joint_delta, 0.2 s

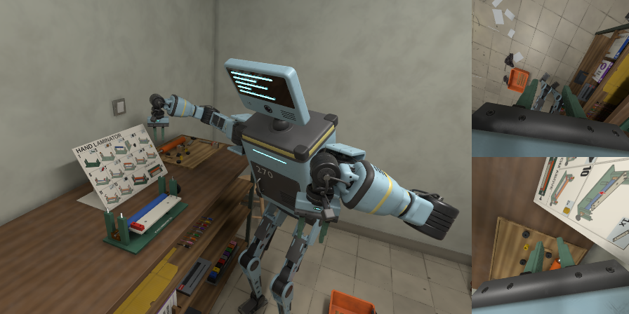R joints 120 106 -76 90 -92 108 -75, 265 -694 181, 0 -1 -100, 85 -53 0, 27. L joints 127 71 -75 123 107 -108 -94, 380 338 221, 0 0 -100, 51 -86 0, 48. Torso joints 417. Base. Camera 969 600 719, -65 -64 -41, -71 70 5

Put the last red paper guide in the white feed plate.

R443578470507519419474500 L495500497501496503499500 T502 B500500500
